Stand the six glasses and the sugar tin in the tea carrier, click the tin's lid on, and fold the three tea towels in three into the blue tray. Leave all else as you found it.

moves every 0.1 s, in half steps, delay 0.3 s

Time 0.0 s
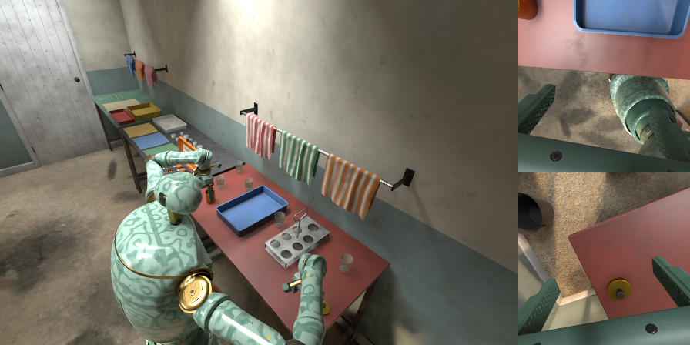C533 R545730387500600500450500587110e522671317 L436707520501600500550500414110e369673539

hold
B501501501
B505502503
B510504507
B515507510
R501500502 L501500502 B519509513
B522510515
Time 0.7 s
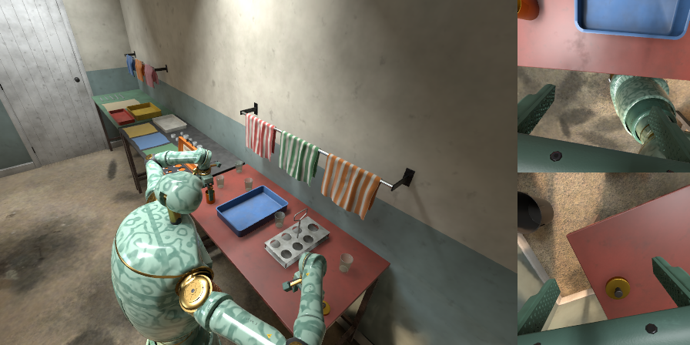C533 R546729388500600500449500586110e523671318 L436707522501600500551500414110e369673540

B525512517
B527513519
B528513519
B527513519
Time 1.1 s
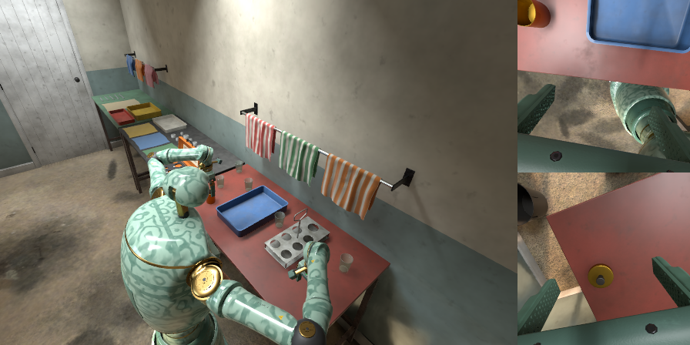C533 R552730402500600500446500584110e531671330 L437707530501600500554500416110e369673545

B526512518
B524511517
B521510514
B517508511
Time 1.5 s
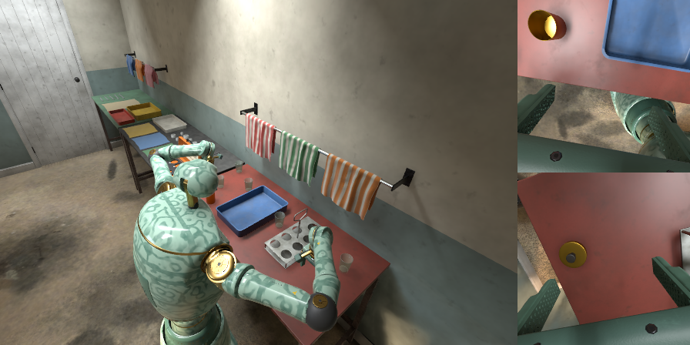C533 R559730420500600500441500581110e542671347 L437707542501600500559500419110e368673553

B512506508
B507503505
hold
hold
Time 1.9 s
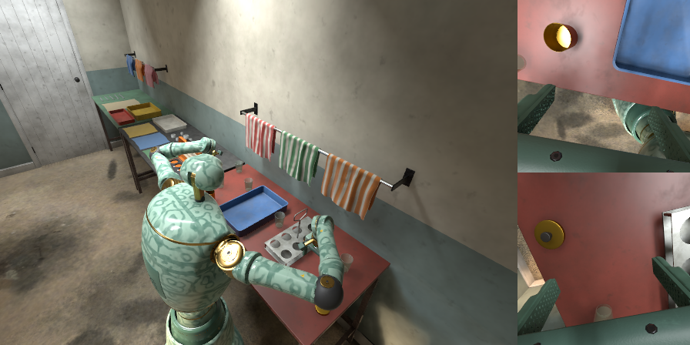C533 R564730434500600500438500579110e550671361 L437707551501600500562499422110e367673559

hold
hold
hold
R500508500e504522501 L500508500e504516505
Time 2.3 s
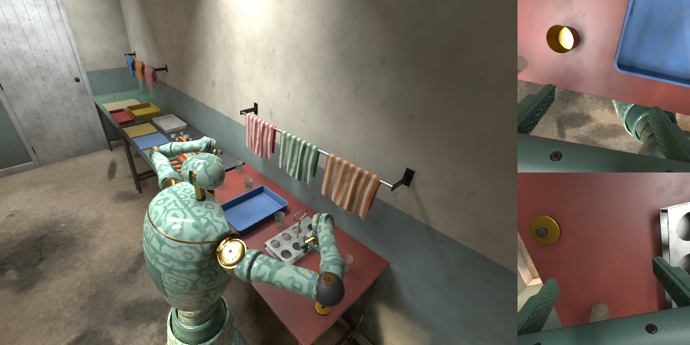C533 R564730435500600500438500578110e551671364 L437707552501600500563500422110e367673560

R500524500e506552500 L500522500e507536508
R502536499e508572500 L502536501e507550510
R502532499e508566500 L501532502
R499518498e504550499 L498518499e501528504
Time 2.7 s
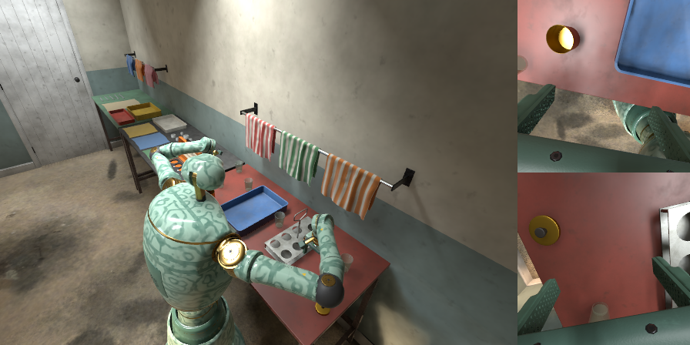C533 R564731435500600500438500578110e552672364 L437709552501600500563500422110e367674561

R498502499e500526500 Le500508500
L497498497
Le500502500
Le500502500
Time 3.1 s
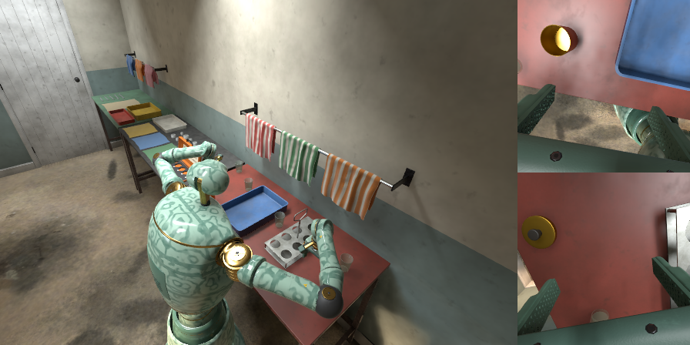C533 R564737436500600501438500578110e553686363 L437714552501600500562499422110e368683562

Le500500500
hold
hold
B501500500
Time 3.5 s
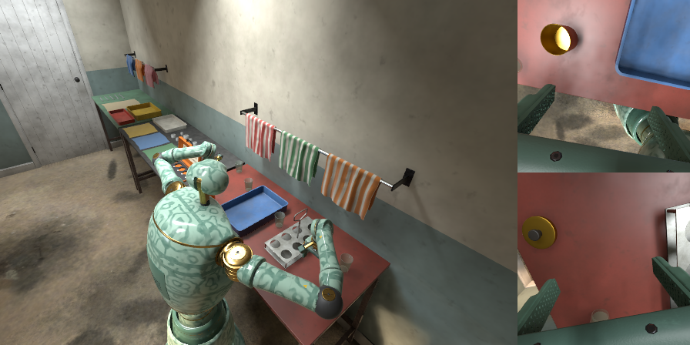C533 R564737436500600500438500578110e553687363 L437714552501600500562499422110e368683562

B503500500
B505499500
B507498500
B509498500
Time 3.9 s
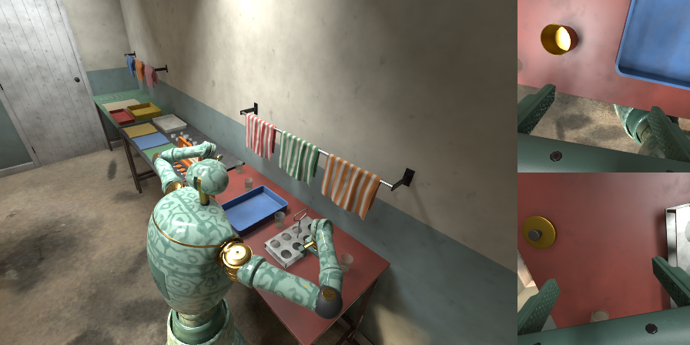C533 R564737436500600500438500578110e553686363 L437714552501600500562499422110e368683562

B511498500
B513497500
B515496500
B515497500
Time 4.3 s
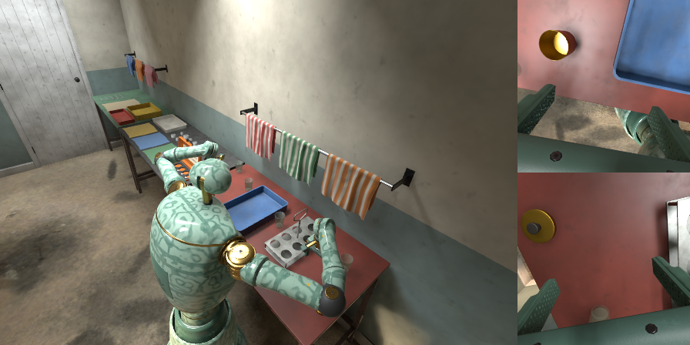C533 R567737437500600500438500578110e556686365 L440714553501600500562500422110e371683563

L500500500 B515497500
B515497500
B514497500
B513497500
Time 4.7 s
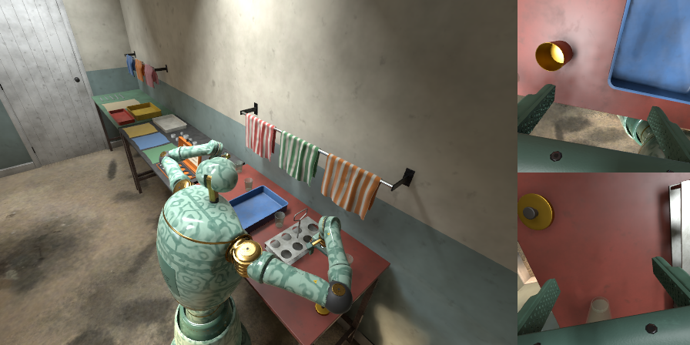C533 R573737440500600500438500578110e561686367 L446714556501600500562500422110e376683566

B512497500
B509498500
B507499500
B505499500
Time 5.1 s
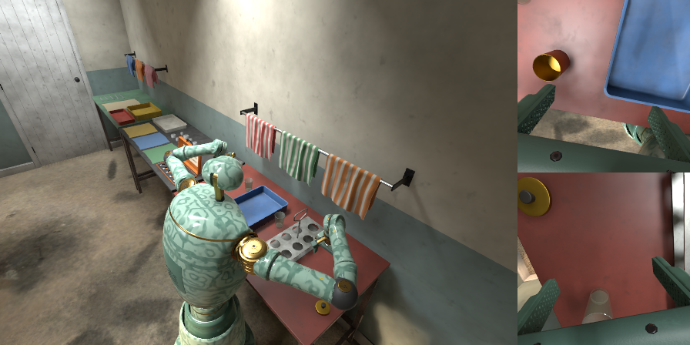C533 R578737442500600500438500578110e567686370 L451714559501600500563499422110e382683569

hold
hold
hold
hold
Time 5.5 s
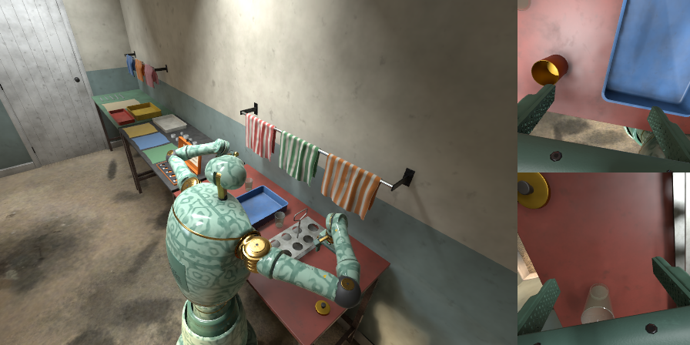C533 R581737444500600500438500578110e570686371 L453714560501600500562499422110e385683570

hold
R501498498500504500500
R501498498501508498500
R503496497501516496500
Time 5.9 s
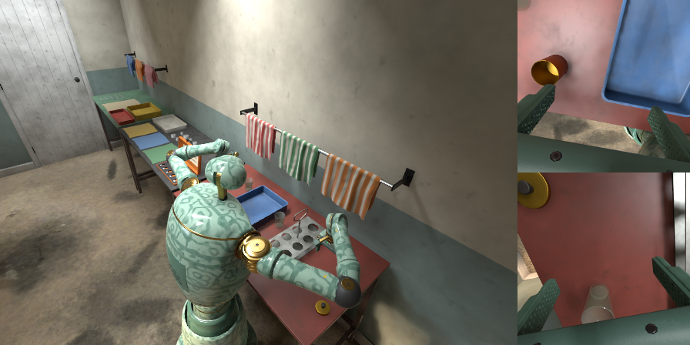C533 R581737444500600500438500578110e570686371 L453714560501600500562499422110e385683570

R507496496500524494500
R511494495502530493500
R510492493502534491500
R510492491502536491500
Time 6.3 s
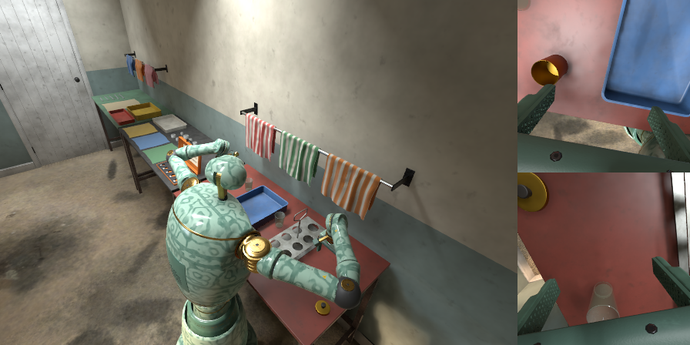C533 R581736443502600501445500583110e569687371 L453714560501600500562499422110e385683570

R510492493502536491500
R510494493502536491500
R510492493504536491500
R510492493504538491500
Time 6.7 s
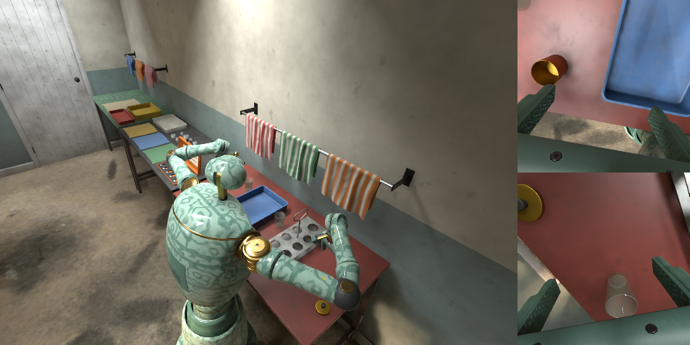C533 R584735442508600501468502595110e569687370 L453714560501600500562499422110e385683570

R510492491502538491500
R510494493502536491500
R510494493504534493500
R508496493507534494500
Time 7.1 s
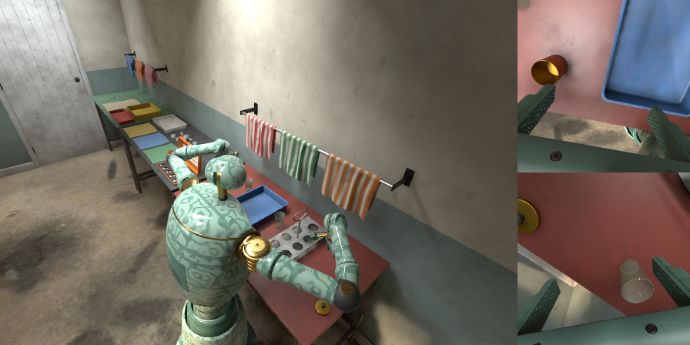C533 R586733440515599499495501600110e568687369 L453714560501600500562499422110e385683570

R509498495512534497500
R510500497516532499500
R510502497520530503500
R510502497521530502500
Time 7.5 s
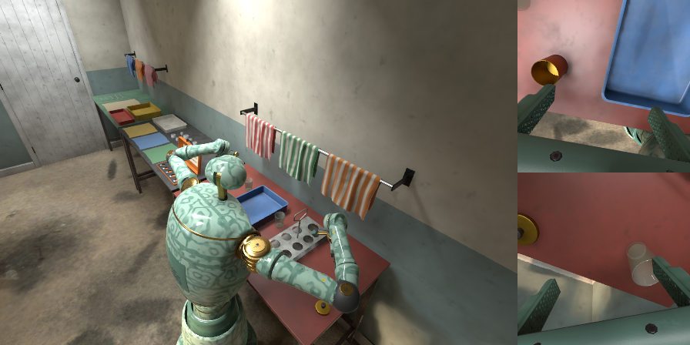C533 R588732439519598499521497598110e568687368 L453714560501600500562499422110e385683570

R510502497523530501500
R510502497524528503500
R512502497524528503500
R512502499522530504500
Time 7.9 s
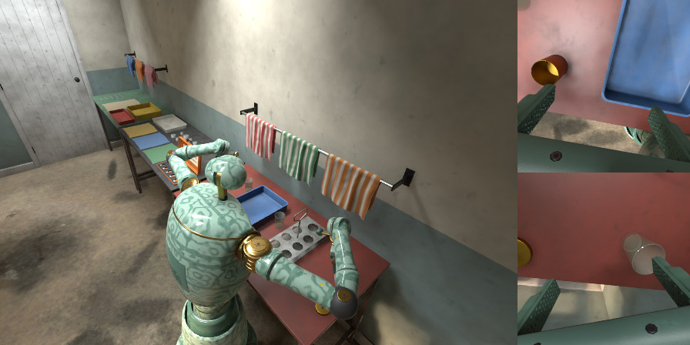C533 R591733439519598509543484589110e565688364 L453714560501600500562499422110e385683570

R510502499522530504500
R510502497523530501500
R512500497523530501500
R512500497524528503500
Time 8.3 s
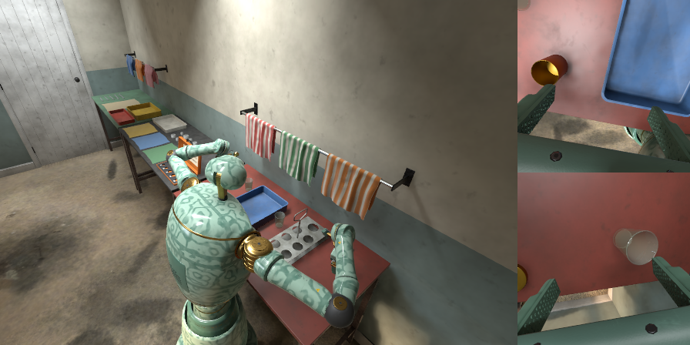C533 R593734438519596521561472574110e561689358 L453714560501600500562499422110e385683570

R512502499524528503500
R512502499523530501500
R512502497523530501500
R512500497524530503500
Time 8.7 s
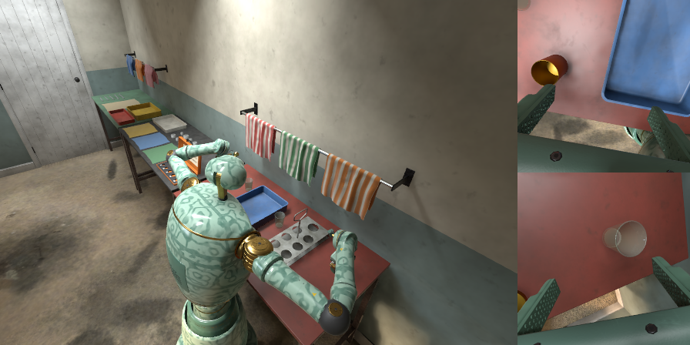C533 R596734438523592533576462553110e556688353 L453714560501600500562499422110e385683570

R512500499523528506492
R513502502521526508500
R513504509522522512488
R513506515522518519500
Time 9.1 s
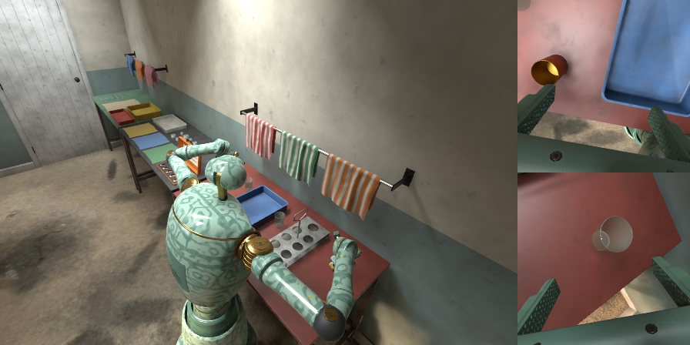C533 R598734437529586542586457527110e551688349 L453714560501600500562499422110e385683570

R513506521521516523494
R514508525522512525500
R512508528522510527494
R513508530523510529500
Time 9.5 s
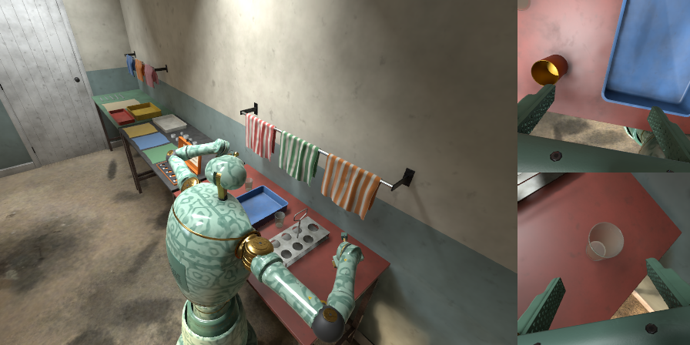C533 R601736440527582551593465507090e550688348 L453714560501600500562499422110e385683570

R514506527522510527500
R512506526519510523500
R510504520516508520500
R506502515513506515500
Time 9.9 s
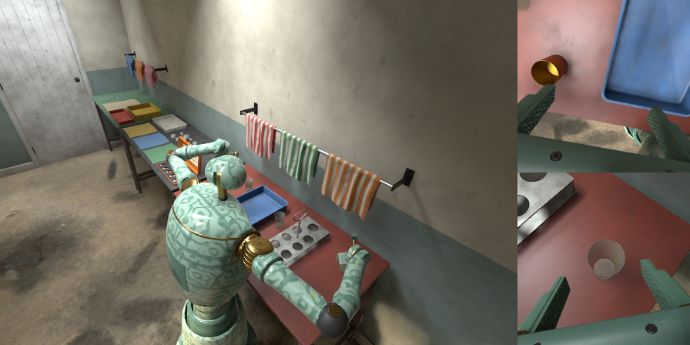C533 R604738446515577562599485495085e554689351 L453714560501600500562499422110e385683570

R505502509509504510500
hold
hold
hold
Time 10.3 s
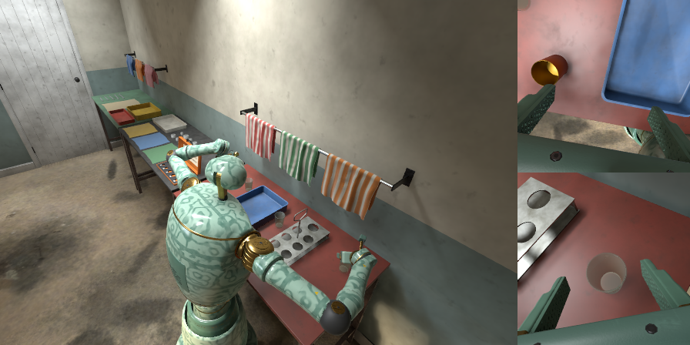C533 R606738450509571570599499489085e557690354 L453714560501600500562499422110e385683570

hold
R499502502500500500496
R499508504500500500491
R500518508
R501526510500498500496
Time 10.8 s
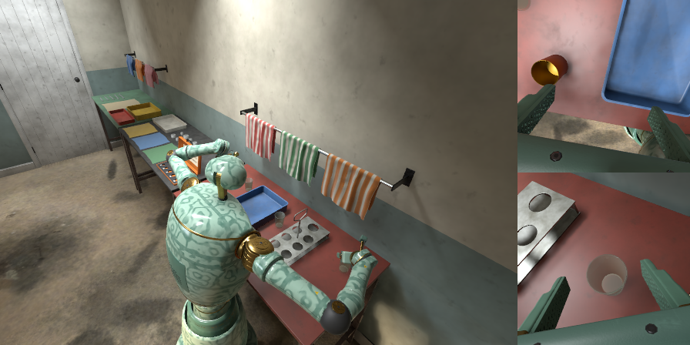C533 R607739450508571570599500488085e557691354 L453714560501600500562499422110e385683570

R500532515
R501536518499500498500
R501534516
R500530513
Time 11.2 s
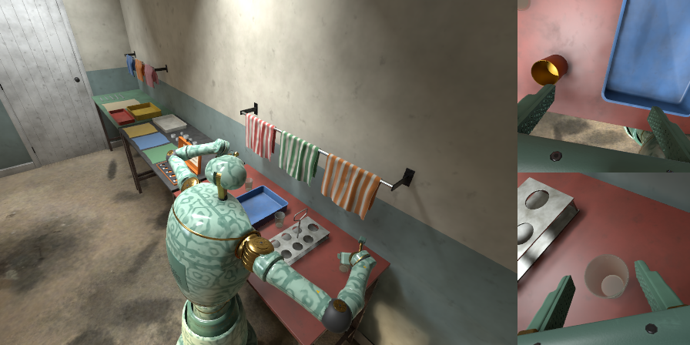C533 R607743452507571570599500489072e559691356 L453714560501600500562499422110e385683570

R500520508
R500512506
hold
R500502500
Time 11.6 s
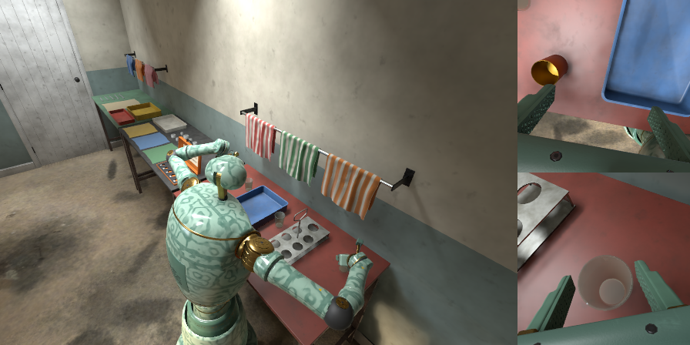C533 R607750456508571570599500489072e561694359 L453714560501600500562499422110e385683570

hold
hold
hold
hold
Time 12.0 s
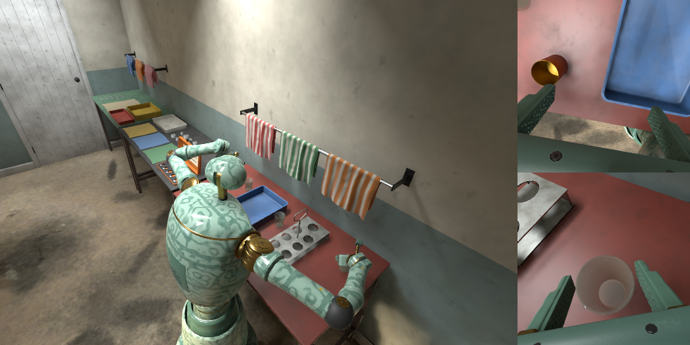C533 R607751456508571570599500489072e562694360 L453714560501600500562499422110e385683570

R500496500
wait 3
R499498498500500500496
hold
R498498499500500500496
R498500501500500500496
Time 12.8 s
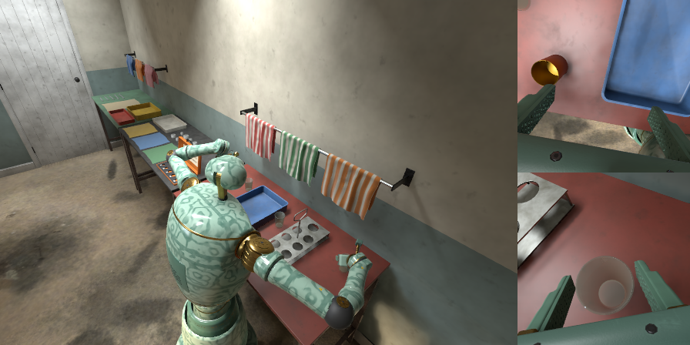C533 R607751456508571570599500489072e562694360 L453714560501600500562499422110e385683570

R500500500500500500496
R500500500500500500496
R500500500500500500496
R498500501500500500496
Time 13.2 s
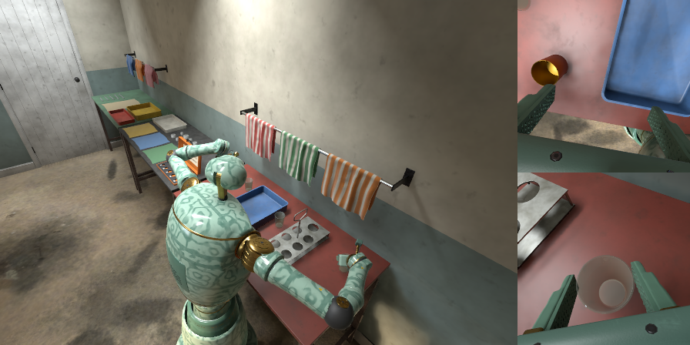C533 R607751456508571570599500489064e562694360 L453714560501600500562499422110e385683570

hold
R499500498500500500496
hold
hold
hold
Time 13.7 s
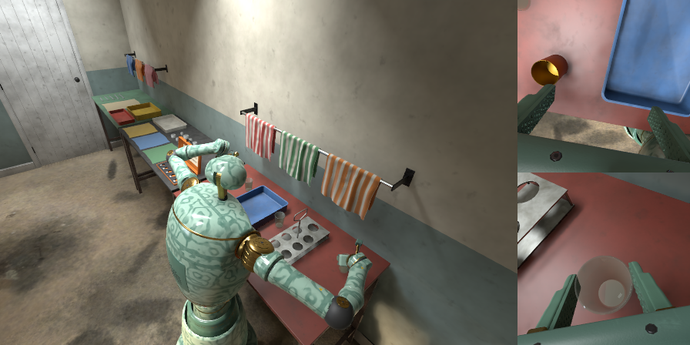C533 R607751456508571570599500489059e562694360 L453714560501600500562499422110e385683570

hold
R500492500
R500484500
R498472501500498500500
R495462504
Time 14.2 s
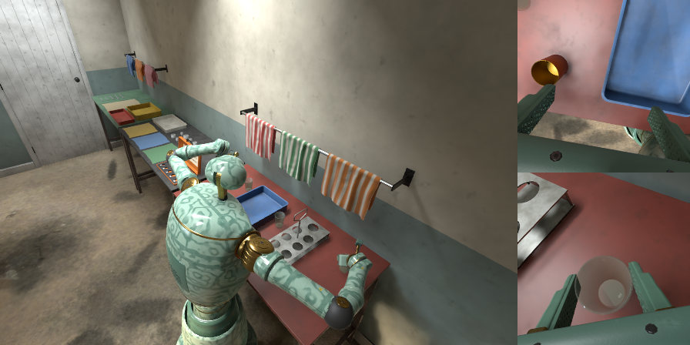C533 R607751456508571570599500489058e562694360 L453714560501600500562499422110e385683570

R487456512500492500500
R477456521500486500500
R465462535500478500500e513492515
R453464547502470499500e520492525
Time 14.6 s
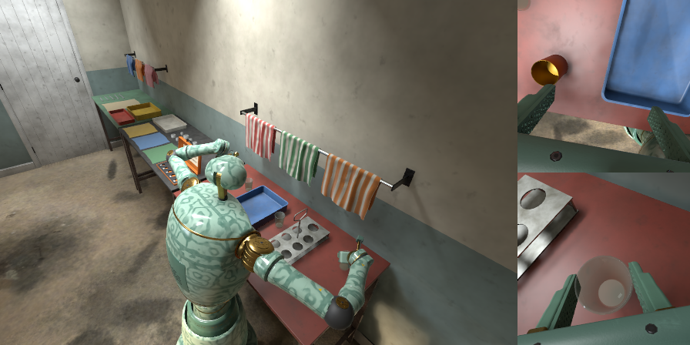C533 R606745457507571570600500490058e561693359 L453714560501600500562499422110e385683570

R444468552501466502500
R441474555501464502500
R440478557500464500500
R439484555500464500500
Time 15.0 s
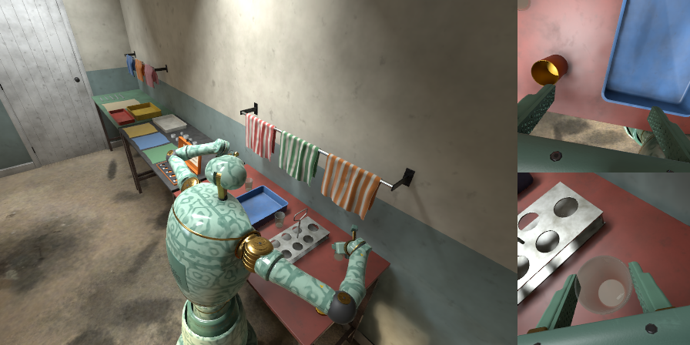C533 R598737465495571570600499508058e564692362 L453714560501600500562500422110e385683570

R441492555500466500500
R441498555501468502500
R441504555501470502500
R441506555502470499500e521502558
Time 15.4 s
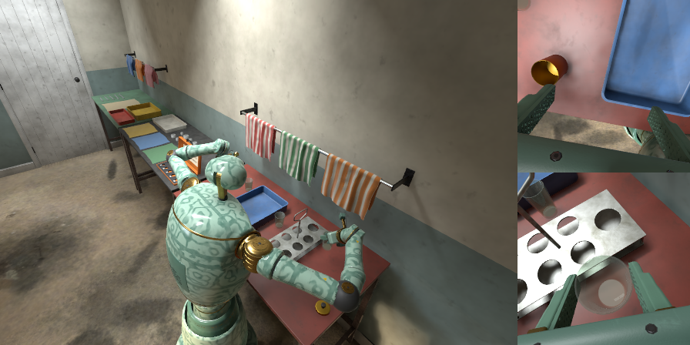C533 R586733477476571566594500534058e570692372 L453714560501600500562500422110e385683570

R448508549502474499500
R456506540500478500500
R469504528500484500500
R480502518500490500500
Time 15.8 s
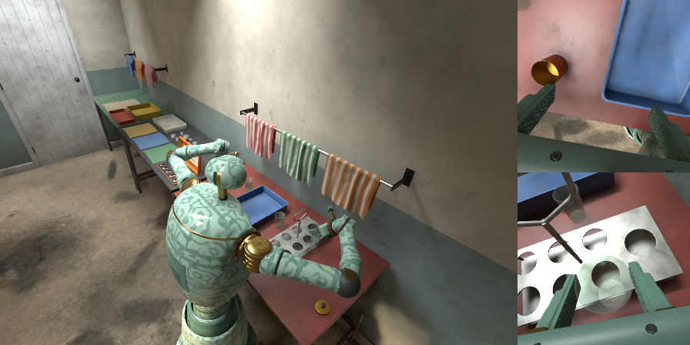C533 R573734489462571559584500554058e575693384 L453714560501600500562500422110e385683570

R490500507
hold
hold
hold
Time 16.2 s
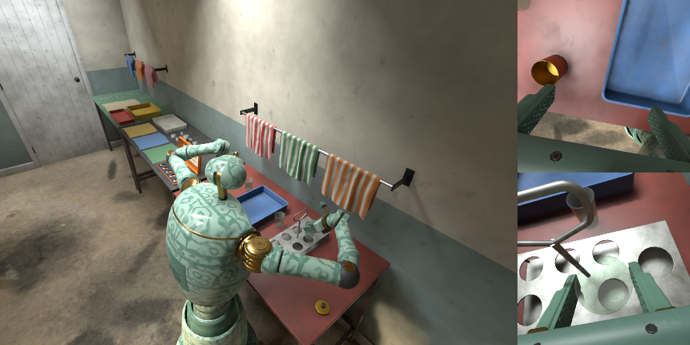C533 R567735494456571555578500563058e577694392 L453714560501600500562500422110e385683570

hold
R500500500
R498502501
R498506501
R498510501
R500510500
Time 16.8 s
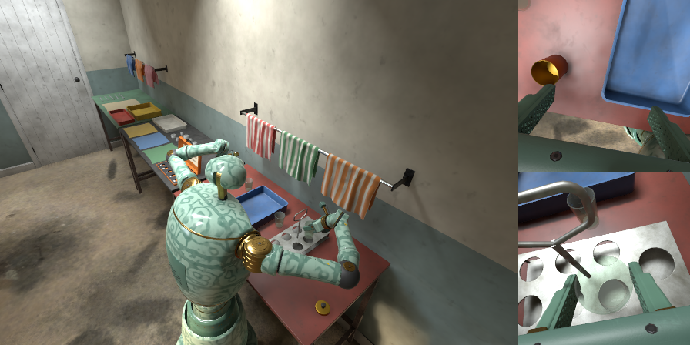C533 R567736494456571555578500562058e577694392 L453714560501600500562499422110e385683570

R500510500
R499510498
R499510498
R499510498
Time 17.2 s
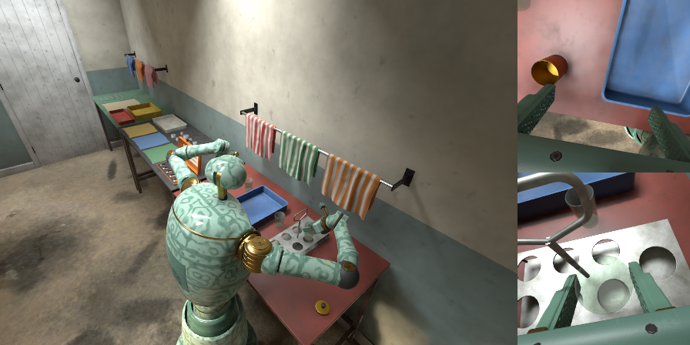C533 R567738495456571555578500562058e577695393 L453714560501600500562499422110e385683570

R498510501
R498510501
R500510500
R499510498
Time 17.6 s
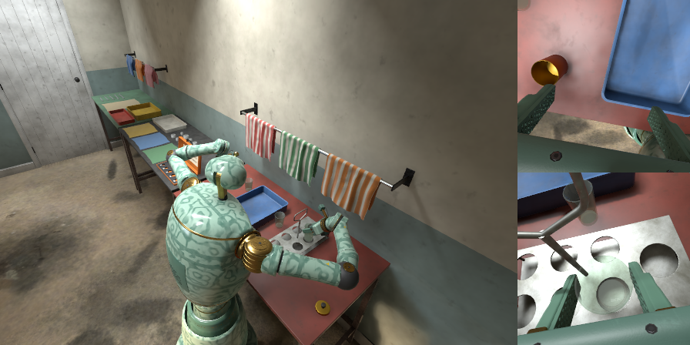C533 R567740495456571555578500562058e577696393 L453714560501600500562499422110e385683570

R499510498
R499510498
R500508500
R500508500
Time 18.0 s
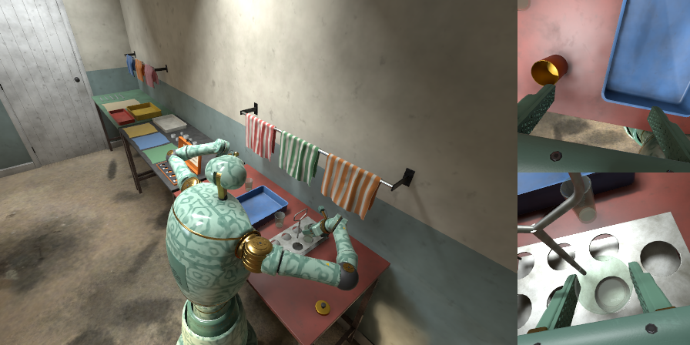C533 R567743495456571555578500562058e577697393 L453714560501600500562499422110e385683570

R499510498
R499510498
R499510498
R498510501
